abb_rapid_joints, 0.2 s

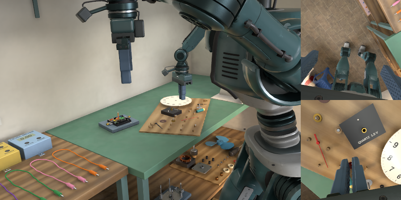R joints 31 117 -81 106 106 -40 -41, 176 -587 97, 0 0 -100, 42 -91 0, 6. L joints 126 38 -98 105 -59 97 -114, 392 141 410, 0 0 -100, 0 -100 0, 110. Torso joints 448. Base. Camera 352 837 571, -1 -95 -32, -100 3 -5
T_ROB_R: MoveAbsJ [30.8,116.9,-81.4,106.4,106.3,-40.1,-41.0], vmax, fine, tool0;
T_ROB_R: g_MoveTo 6.2;
T_ROB_L: MoveAbsJ [126.3,38.3,-98.2,104.9,-58.9,96.8,-113.5], vmax, fine, tool0;
T_ROB_L: g_MoveTo 110.0;
Set_torso [448.3];
Set_base [0.0,0.0,0.0];

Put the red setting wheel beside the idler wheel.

T_ROB_R: MoveAbsJ [29.7,112.5,-71.5,104.9,102.9,-47.8,-36.2], vmax, fine, tool0;
T_ROB_R: g_MoveTo 6.9;
T_ROB_L: MoveAbsJ [126.2,38.2,-98.2,104.8,-58.9,96.8,-113.6], vmax, fine, tool0;
Set_base [-0.2,-0.2,0.0];
